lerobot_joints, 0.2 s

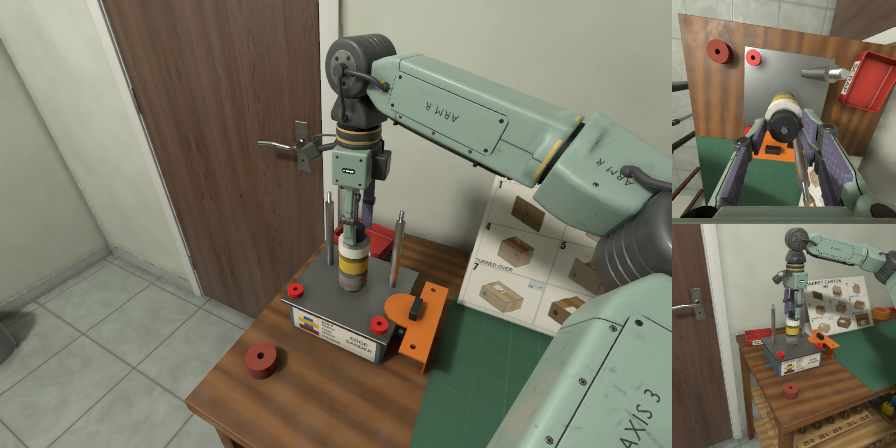R joints 34 116 -74 97 -61 102 -22, 659 166 227, 0 0 -100, 100 2 0, 44. Torso joints 618. Base. Head 22 35. Camera 238 32 544, 76 30 -58, 37 -93 0
{"j1.pos": 34.0, "j2.pos": 116.2, "j3.pos": -73.5, "j4.pos": 96.7, "j5.pos": -61.3, "j6.pos": 101.7, "j7.pos": -21.8, "grip.pos": 37, "t1.pos": 618.1, "forward.pos": 0.0, "left.pos": 0.0, "turn_left.pos": 0.0, "pan.pos": 21.7, "tilt.pos": 35.4}

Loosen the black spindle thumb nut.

{"j1.pos": 34.1, "j2.pos": 116.1, "j3.pos": -73.4, "j4.pos": 97.0, "j5.pos": -61.5, "j6.pos": 101.5, "j7.pos": 8.1, "grip.pos": 37, "t1.pos": 618.4, "forward.pos": -0.1, "left.pos": 0.0, "turn_left.pos": 0.0, "pan.pos": 21.6, "tilt.pos": 35.4}
